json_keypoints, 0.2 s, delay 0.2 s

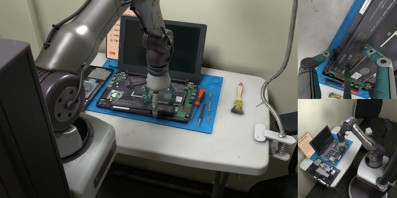R 435 -101 32, 0 0 -100, 100 8 0, 70, tips 0 -42 123, 36 21 123, -36 21 123. Camera -319 -308 681, 75 23 -62, 29 -96 -2
{"arm": {"points": [434.5, -100.5, 151.9, 390.0, -104.1, 31.8, 479.4, -97.3, 32.0], "thumb": [0.0, -41.8, 122.9], "index": [36.1, 20.8, 123.3], "middle": [-35.7, 20.6, 123.2]}}

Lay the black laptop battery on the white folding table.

{"arm": {"points": [432.9, -100.1, 147.3, 388.9, -103.7, 27.2, 477.6, -96.9, 27.4], "thumb": [0.0, -37.4, 122.9], "index": [36.5, 20.6, 122.8], "middle": [-36.0, 20.9, 123.2]}}
